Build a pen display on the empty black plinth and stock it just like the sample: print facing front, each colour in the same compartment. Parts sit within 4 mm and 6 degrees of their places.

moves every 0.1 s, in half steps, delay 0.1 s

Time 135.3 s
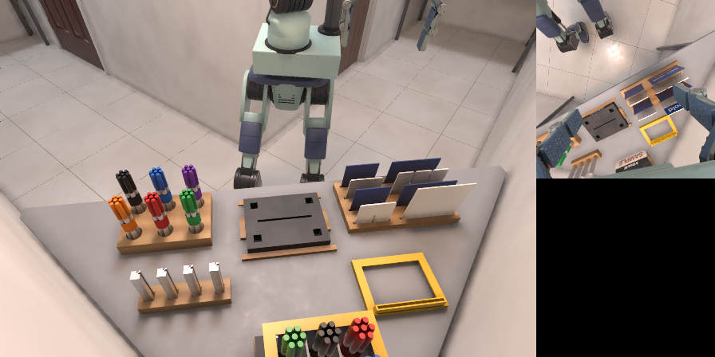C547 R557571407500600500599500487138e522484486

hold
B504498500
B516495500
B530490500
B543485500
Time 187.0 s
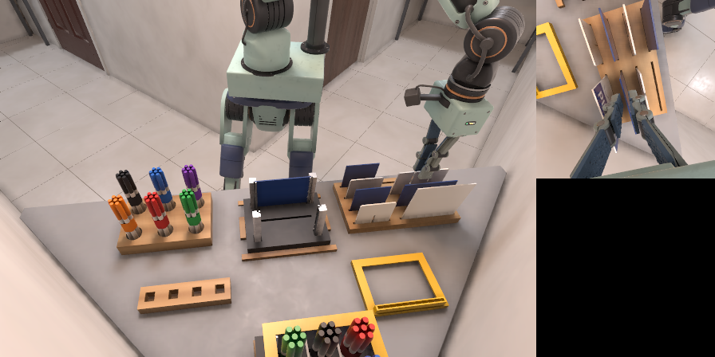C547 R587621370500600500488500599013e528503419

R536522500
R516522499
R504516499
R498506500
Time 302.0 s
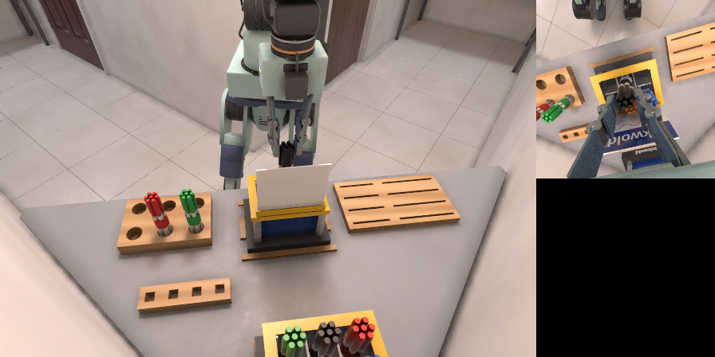C547 R508600363500600500599500512029e498488439

R500556500e491510469
R500536500
R500518500
R500508502
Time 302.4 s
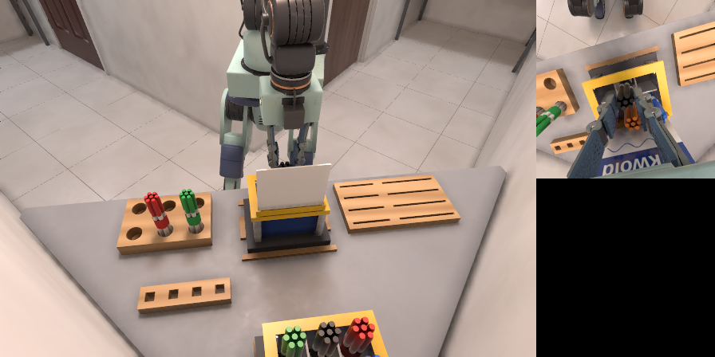C547 R508612363500600500599500511029e497490433

R500502500
hold
hold
R500502500500500500510
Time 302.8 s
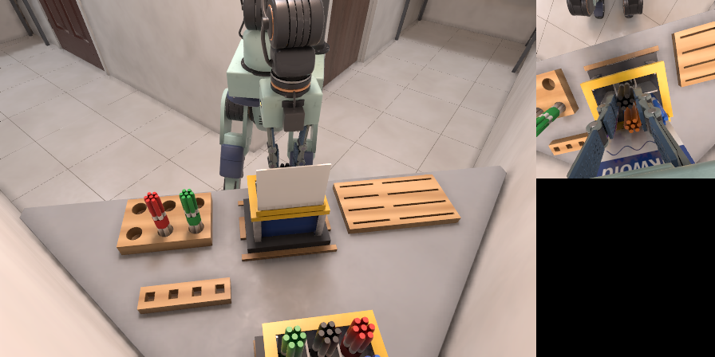C547 R508613363500600500599500511029e497490432

R500502500500500500507
hold
hold
R500492500
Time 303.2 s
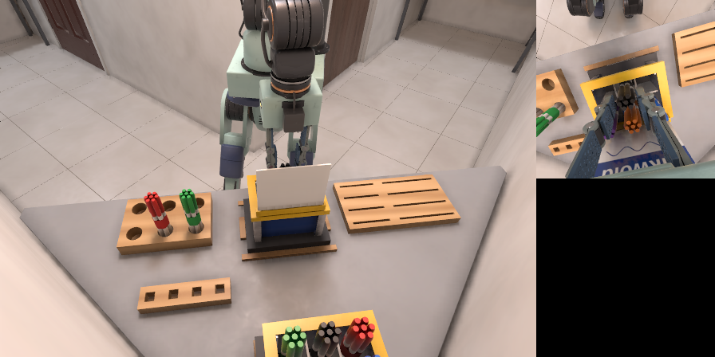C547 R508613363500600500599500511036e497490432

R500482500
R498470500
R496460501
R485458496500504500508
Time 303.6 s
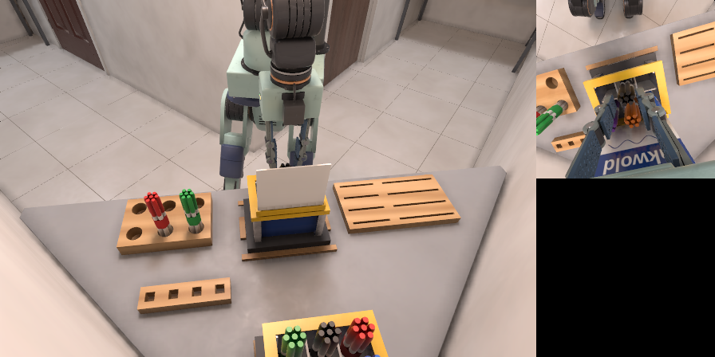C547 R508608363500600500599500512036e497489434

R466468491500508500500
R439482488500514500500
R418496483500518500500
R406504481500522500500
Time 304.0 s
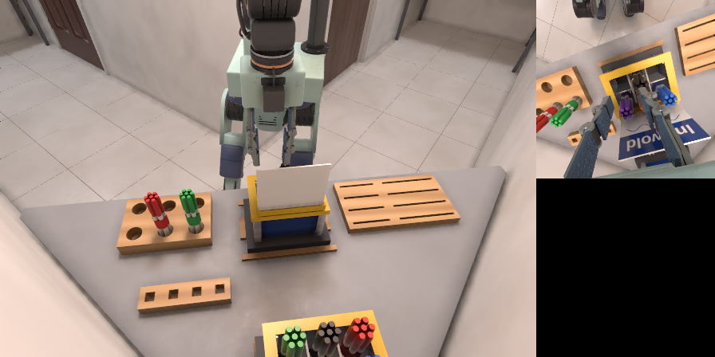C547 R499602361500600499600500504044e496488438

R401508480500522500500
R399510478500522500500
R399510478500524502500
R399510478500524502500
